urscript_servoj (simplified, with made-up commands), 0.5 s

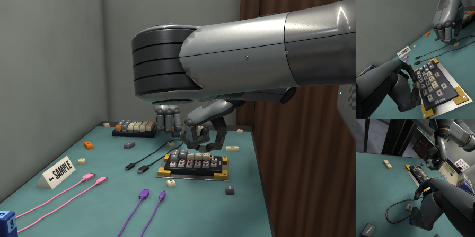R joints 66 68 -70 83 128 -85 -100, 536 -270 33, 0 1 -100, -56 83 1, 9, tips 18 28 107, 25 64 109, 6 44 75, -13 40 67. L joints 81 23 -89 123 47 -104 130, 405 -100 59, 1 0 -100, -97 -25 -1, 4, tips 17 -31 107, 25 -59 109, 6 -45 66, -13 -42 58. Torso joints 575. Camera 243 672 348, 26 -93 -26, -96 -27 0
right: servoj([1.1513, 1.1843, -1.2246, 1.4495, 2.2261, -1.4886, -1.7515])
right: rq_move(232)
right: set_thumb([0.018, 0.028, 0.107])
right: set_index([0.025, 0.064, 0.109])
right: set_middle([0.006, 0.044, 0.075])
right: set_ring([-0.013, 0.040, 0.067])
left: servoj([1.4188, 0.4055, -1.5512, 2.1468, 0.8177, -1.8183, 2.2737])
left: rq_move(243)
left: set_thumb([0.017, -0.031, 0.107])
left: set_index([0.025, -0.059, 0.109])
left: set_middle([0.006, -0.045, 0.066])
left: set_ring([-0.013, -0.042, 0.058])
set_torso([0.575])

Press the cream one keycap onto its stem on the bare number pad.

right: set_thumb([0.018, 0.029, 0.107])
right: set_index([0.025, 0.063, 0.109])
right: set_middle([0.006, 0.044, 0.074])
left: servoj([1.4823, 0.3531, -1.6180, 2.1061, 0.8930, -1.7997, 2.4220])
left: rq_move(255)
left: set_thumb([0.018, -0.034, 0.106])
left: set_index([0.025, -0.056, 0.107])
left: set_middle([0.006, -0.044, 0.066])
